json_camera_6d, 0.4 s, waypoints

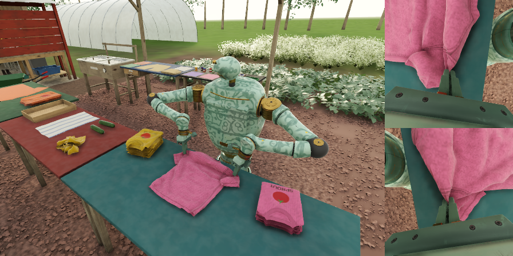R -47 153 1293, 5 95 30, -43 29 -85, 3. L 238 249 1107, -24 84 48, 71 -18 68, 2. Base. Camera 786, -2 -88 -48
{"right": {"position": [-0.047, 0.153, 1.293], "rotation": [0.902, 0.084, -0.423, -0.428, 0.295, -0.854], "gripper": 0.003}, "left": {"position": [0.238, 0.249, 1.107], "rotation": [-0.659, -0.507, 0.556, 0.711, -0.180, 0.680], "gripper": 0.002}, "base": [0.000, 0.000, 0.000]}

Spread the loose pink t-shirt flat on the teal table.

{"right": {"position": [-0.047, 0.151, 1.292], "rotation": [0.903, 0.074, -0.423, -0.423, 0.320, -0.848], "gripper": 0.030}, "left": {"position": [0.239, 0.247, 1.106], "rotation": [-0.664, -0.506, 0.551, 0.714, -0.207, 0.669], "gripper": 0.030}, "base": [0.000, 0.000, 0.000]}
